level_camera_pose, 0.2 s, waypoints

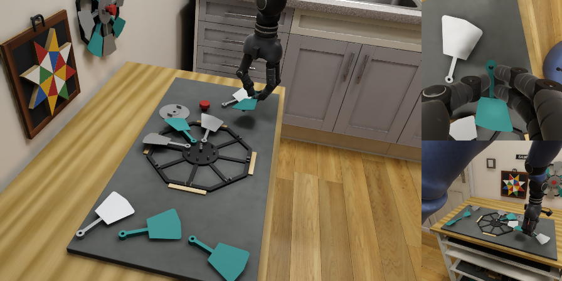R 168 519 916, 0 100 1, 83 1 -55, 3, tips 0 -13 176, 15 12 178, -15 13 178. Base. Camera 609, 4 61 79, 100 -7 0
R542630479500600501583501445003t500500500i500500500m500500500 B500500500

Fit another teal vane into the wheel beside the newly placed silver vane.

R535630471500600501579501439000t500514494i500490496m500490495
